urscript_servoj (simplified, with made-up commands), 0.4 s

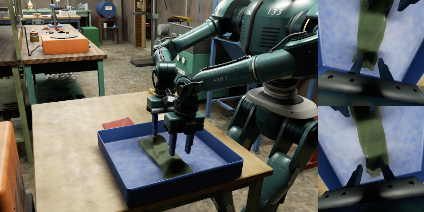R joints 64 17 -79 86 63 -87 -21, 471 -24 73, 5 4 -100, 100 -5 5, 50. L joints 87 28 -111 91 85 -63 -30, 482 108 71, 6 -5 -100, -99 8 -6, 42. Torso joints 439. Base. Camera 891 757 518, -43 -83 -37, -89 45 2
right: servoj([1.1111, 0.2976, -1.3745, 1.5027, 1.0990, -1.5267, -0.3596])
right: rq_move(139)
left: servoj([1.5256, 0.4933, -1.9449, 1.5936, 1.4849, -1.1025, -0.5200])
left: rq_move(157)
set_torso([0.439])
set_base([0.000, 0.000, 0.0000])

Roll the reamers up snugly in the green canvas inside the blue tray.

right: servoj([1.1439, 0.2477, -1.3619, 1.3527, 1.1420, -1.5522, -0.4471])
left: servoj([1.5110, 0.4708, -1.9278, 1.4421, 1.5557, -1.1538, -0.6663])
set_base([0.000, 0.000, 0.0001])
